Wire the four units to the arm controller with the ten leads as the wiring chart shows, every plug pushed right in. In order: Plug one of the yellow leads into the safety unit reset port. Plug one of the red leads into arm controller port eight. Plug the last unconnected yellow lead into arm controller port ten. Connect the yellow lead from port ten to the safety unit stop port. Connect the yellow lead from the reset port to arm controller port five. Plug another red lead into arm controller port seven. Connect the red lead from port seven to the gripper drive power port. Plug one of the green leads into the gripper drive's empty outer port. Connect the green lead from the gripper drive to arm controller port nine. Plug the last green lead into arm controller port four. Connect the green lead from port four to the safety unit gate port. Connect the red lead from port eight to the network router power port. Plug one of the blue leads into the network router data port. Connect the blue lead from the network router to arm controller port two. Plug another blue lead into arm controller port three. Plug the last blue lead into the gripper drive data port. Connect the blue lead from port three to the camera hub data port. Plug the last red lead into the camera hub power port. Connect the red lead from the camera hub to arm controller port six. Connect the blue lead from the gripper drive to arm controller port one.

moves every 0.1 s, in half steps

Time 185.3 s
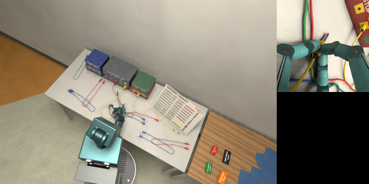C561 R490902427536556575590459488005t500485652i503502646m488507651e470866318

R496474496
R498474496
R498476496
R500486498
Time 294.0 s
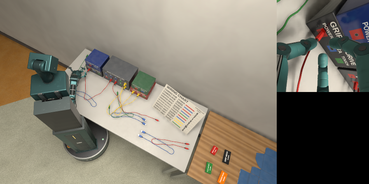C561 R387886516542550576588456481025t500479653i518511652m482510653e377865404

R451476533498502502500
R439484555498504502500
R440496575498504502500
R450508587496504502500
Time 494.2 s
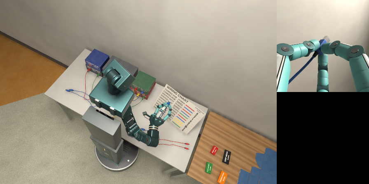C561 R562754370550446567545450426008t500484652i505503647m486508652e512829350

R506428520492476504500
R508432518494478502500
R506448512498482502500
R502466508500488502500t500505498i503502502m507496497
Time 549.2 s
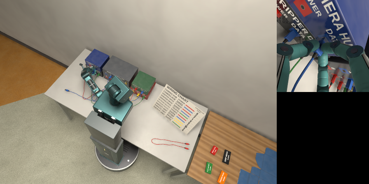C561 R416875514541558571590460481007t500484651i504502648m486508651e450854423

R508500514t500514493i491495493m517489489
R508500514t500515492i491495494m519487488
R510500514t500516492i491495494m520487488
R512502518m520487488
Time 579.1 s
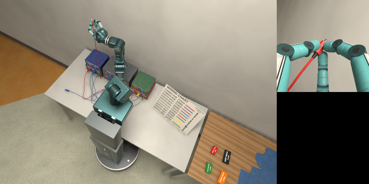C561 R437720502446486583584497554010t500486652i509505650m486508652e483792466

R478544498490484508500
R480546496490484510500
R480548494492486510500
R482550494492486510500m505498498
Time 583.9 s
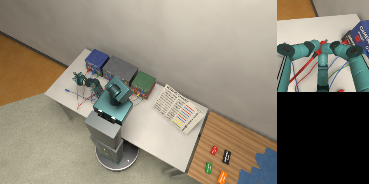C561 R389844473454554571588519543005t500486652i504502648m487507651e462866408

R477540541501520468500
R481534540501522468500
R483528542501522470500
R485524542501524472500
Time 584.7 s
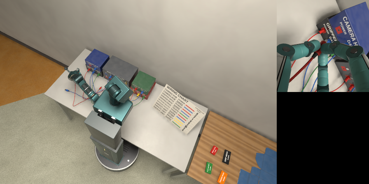C561 R385856493508561579597476508005t500486652i504502648m488507651e442854415

R509520552503528476500
R519530558502528478500
R529544561500528480500
R531550557500522488500
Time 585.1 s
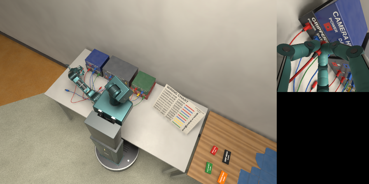C561 R390863505535557574591460488005t500486652i504502647m488507651e435845420

R529550547500514494500
R527548539
R523544536
R519536532
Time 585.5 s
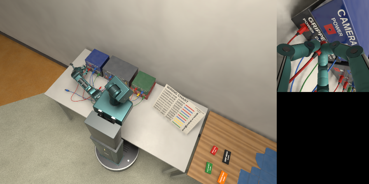C561 R395872513539556573589458484005t500486652i504502647m488507651e437843425

R515526528t500505498i502501501m505497498
R510514518t500502499i505502502m502498499
Ri505503503
hold
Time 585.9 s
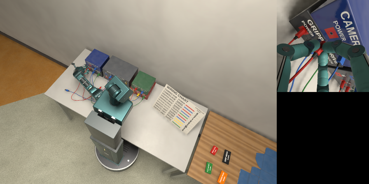C561 R397876517539556573590459485009t500485652i508505650m487508652e438843427

hold
hold
R504500508496500502500t500505498i498499499m505497498
R508498514492502506500i498499498m505496497
R508496516492502506500t500506497i497498498m506496497
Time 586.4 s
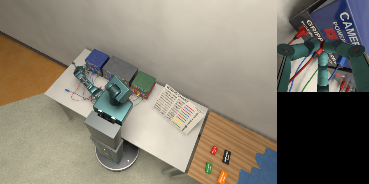C561 R398876518538559571590460485009t500486652i508504650m487508652e439842428

R506498512492500504500m506496497
hold
hold
R500498500
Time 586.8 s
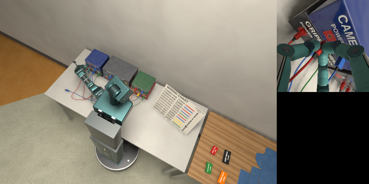C561 R399875520537562569591461487007t500486652i506503648m487507652e439841430

hold
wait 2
R504500506
R506500512
R506500510
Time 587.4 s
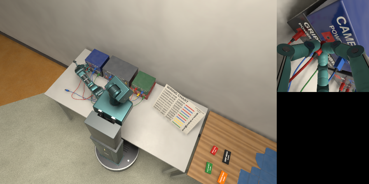C561 R400875521537562569591461487007t500486652i506503648m487507652e439840431

hold
R500500500
hold
hold
hold
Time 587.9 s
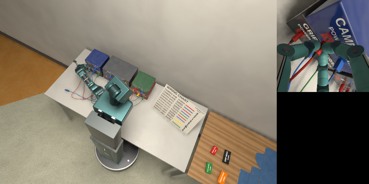C561 R400876521537562569591461487007t500486652i506503648m487507652e439840431

R502500504
R504500506
R504500508
R504500508
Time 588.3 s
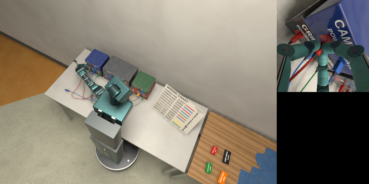C561 R401876523537562569591461487007t500486652i506503648m487508652e440839432

R506500508
R506500508t500507497i498499499m508495496
R504502508t500508496i497498498m510494495
Rt500509496i495497497m511493494
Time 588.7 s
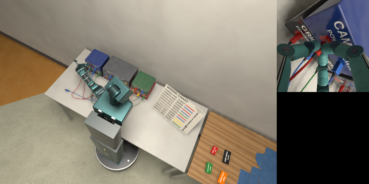C561 R401876523537563569591461487006t500486651i504502647m487507651e440839432

R504500506t500511495i495497497m513492493
Rt500512494i494497496m514491492
Ri494496496m515491492
hold
Rm515491492
hold
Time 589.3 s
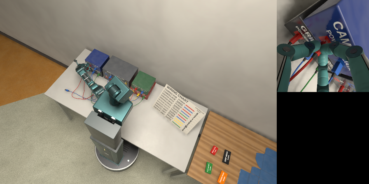C561 R401875523537562569591461487004t500487651i503502647m487507651e440839432

R506502506
R506502508
hold
hold
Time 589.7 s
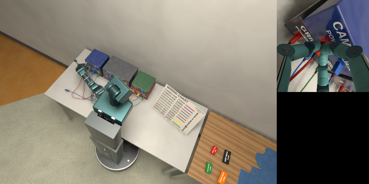C561 R401875523537563569591461487004t500487651i503502647m487507652e440839433

R506502510
hold
R508502510
hold
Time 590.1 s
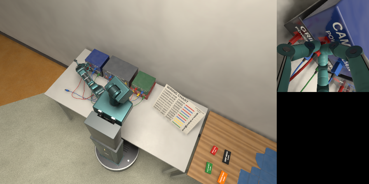C561 R401875524536563569591461487004t500487651i503502646m487507651e440838433

Rt500512494i495498497m515490491
Rm515490491
Ri497498498m513491492
R506504508t500510495i498499499m512491493
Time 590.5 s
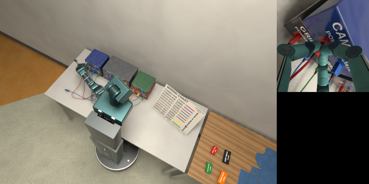C561 R401875524536563569591461487003t500487651i502501646m488507651e440838433

R506506508t500509496i499500500m511492494
R504506506t500508496i501501501m510492495
R502504500t500505498i499500500m506495497
R500504500t500501500m501499500
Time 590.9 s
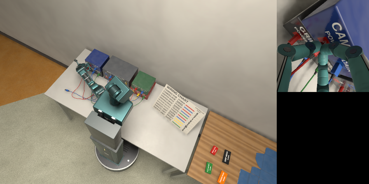C561 R401876524537562569591461486001t500488651i502501647m489506651e440838433

Rt500498500i500500499m498501500
Rt500498500m497502500
Rt500497500i502501500m497502500
hold
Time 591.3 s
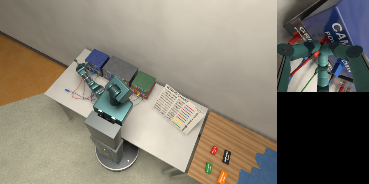C561 R401876524537562569591461486005t500486651i503502646m486508651e440838433

R500506498502500498500
R496506490510500494500t500498500
R492506484520500490500t500499500
R492506480526500485500
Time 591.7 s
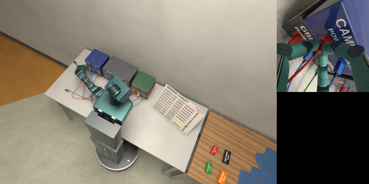C561 R400877522540553575589458482009t500484651i505503647m485509651e439841430

R492506480528500485500t500500501i509505506m500500501
R492508480526500487500i506504504m501499499
R492510484522500488500t500504499i501501502m506497498
R494506490514500492500t500506497i495497497m508495496
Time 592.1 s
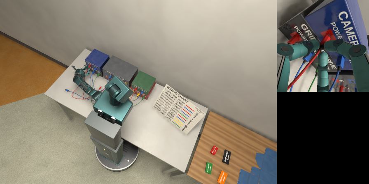C561 R399878519544535582585453475009t500485651i509505650m488507651e438845423

Rt500499501i504502502m499500502
Rt500497502
Rm495503503
Rt500501501i500500501m501500501
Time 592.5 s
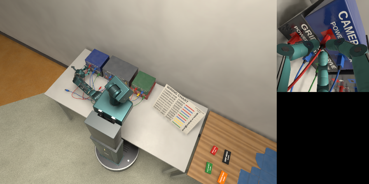C561 R399878519544534583584453474015t500484653i513508652m486508653e437845423

Rt500505500i497498500m504498500
Rt500504499i496497498m505497498
Rt500502500i498499500m502499500
Rt500502499i498499499m503498499
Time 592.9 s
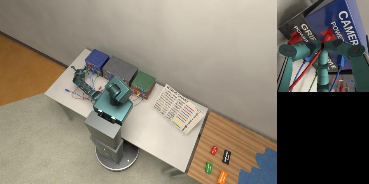C561 R399878519544534583584453474007t500488652i510506652m490506652e437845423

R500498500t500505498i494497498m506496497
R500496500t500509496i490494495m510494494
R500492500t500507497i492496496m509495495
R500492500t500506497i495497497m507496496
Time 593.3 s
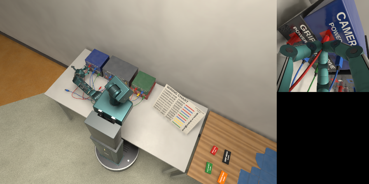C561 R399877519544534583584453474002t500489652i507504651m491505652e437845423

R500494500t500505498
R502498502i496498498m506496497
R504500506
R506500510i497498498
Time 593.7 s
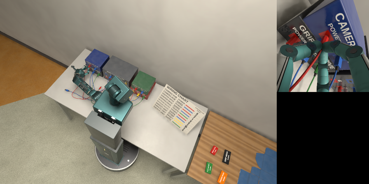C561 R398876519544534583584453474002t500489652i506504651m491505652e438845423

R510500516i496498498
R512500520
R514502522t500506497m508496496
R514502520
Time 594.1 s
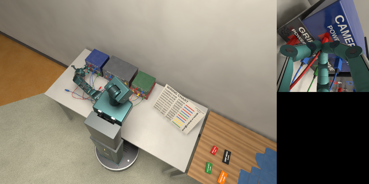C561 R399876520544534583585453475002t500489652i505503650m491505652e438844424

R514502520
R512502516
hold
Rt500507497i496498498
Rm509495495
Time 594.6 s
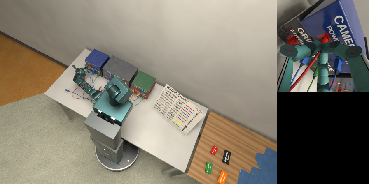C561 R399876521544534583585453475001t500489652i505503649m491505652e438844424

R510502514
R506500508
R502500502
R502500502t500504498i499500500m505497497
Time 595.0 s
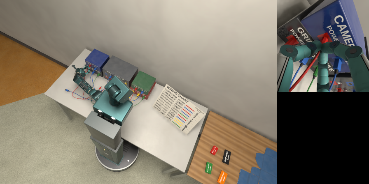C561 R399876521544534583584453474001t500489652i505503649m491505652e438844424

Rt500498499i505503501m499500499
Rt500494500i510506503m495503500
R502500504t500494500i510506503m495503501
R500500502t500494501m494503501
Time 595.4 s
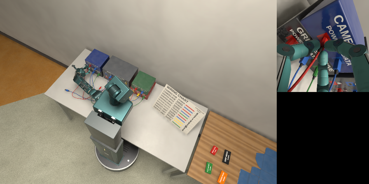C561 R400876521545534583584453474013t500484652i512507652m487507652e438844424

R498498498i504502501
R496492492t500496500i504502500m496502500
R494484486498500502500i503502500
R490474480492500504500
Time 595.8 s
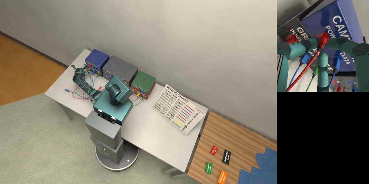C561 R399875520544535583585453474023t500480652i517510652m483510652e438845424

R489470474484500508500
R487470474484500508500
R489474476486500508500
R492480482488500506500
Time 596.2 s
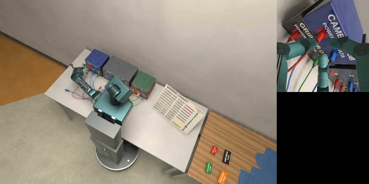C561 R396869514541546578587456480025t500479652i518510652m482510652e437845423

R494486488490500504500
R496492494
hold
hold
hold
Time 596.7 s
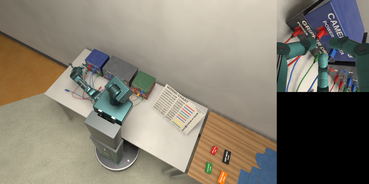C561 R395867512541550576588457482025t500479652i518510652m482510652e436844423

R502488482
R505476460
R511476434498498502500
R518480416498496502500
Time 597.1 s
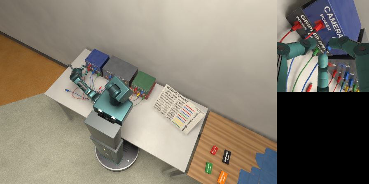C561 R396863504539551577589457483025t500479652i518510652m482510652e438849418

R524490403498498502500
R528500397498498500500
R534516399496498500500
R538530407496498500500
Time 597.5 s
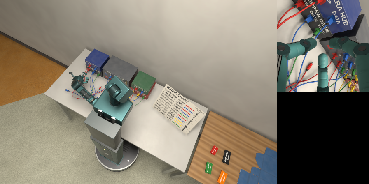C561 R402863483536553577590459487025t500479652i518510652m482510652e445860406

R546548419498498500500
R553564433498498500500
R557576451
R557582465498498500500
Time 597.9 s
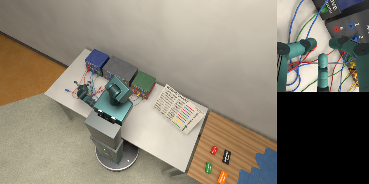C561 R413876468534554577591459489025t500479652i518510652m482510652e460869395

R554582477498498500500
R550576485
R536558495498500500500
R524540503
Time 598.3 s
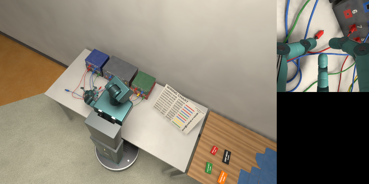C561 R423892465533555576591459491025t500479652i518510652m482510652e474874388

R512522506
hold
hold
hold
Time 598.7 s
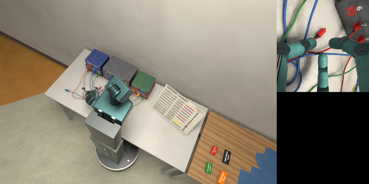C561 R424895465533556576591459491025t500479652i518510652m482510652e476874387

R506500518498502500500
R515502536498504500500
R519502550500506500500
R521504552500508500500
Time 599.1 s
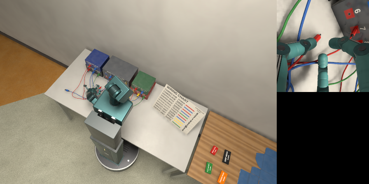C561 R428895473536556575590459488025t500479652i518510652m482510652e474874389

R517510544500506500500
R513516532500504500500
R506526516
R500532502
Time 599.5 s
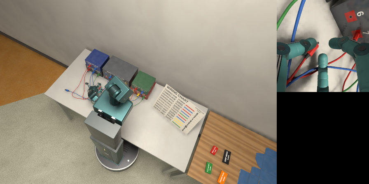C561 R430900479538556573590459485025t500479652i518510652m482510652e473873392

R498532494
R498524494500500500500
R500516496
R500508498t500501500
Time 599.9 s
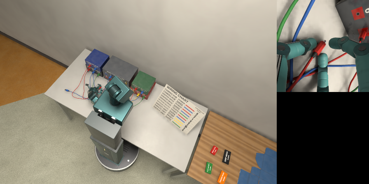C561 R430903478538556574590458485024t500479652i518510652m483510652e473873391

Rm498501501
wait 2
Rt500502500i498499500m500500501
Rt500504500i496498500m503499501
hold
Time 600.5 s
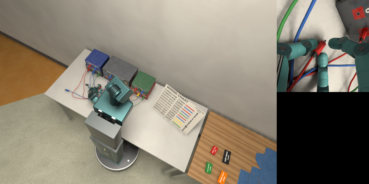C561 R430903478538556573590458485020t500482652i517510652m484509652e473873391

Rt500504500i496498500m504498500
R498506500t500501500i498499499m502499499
R498508500t500504498i494496497m507496497
R498508500t500508496i490494494m511494494
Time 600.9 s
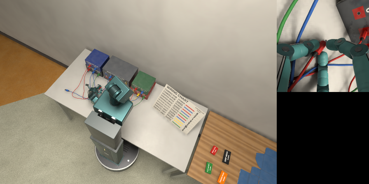C561 R430904478538556573590458485014t500485652i513507651m486508652e473873391

Rt500509496i489494495m512493494
hold
Ri497498499
R498504502
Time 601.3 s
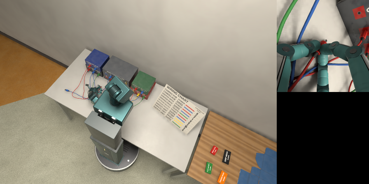C561 R430904478538556573590458485004t500486651i503502647m488507652e473873391

R498494500m511493494
R496482498
R496474496
R498472496
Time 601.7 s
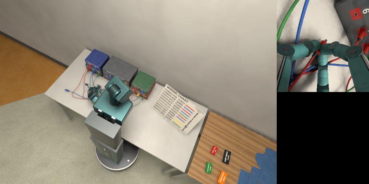C561 R429901478538556573590458485004t500486652i503502647m488507652e473873391

R500474494
R500476496500498500500
R498486498
hold
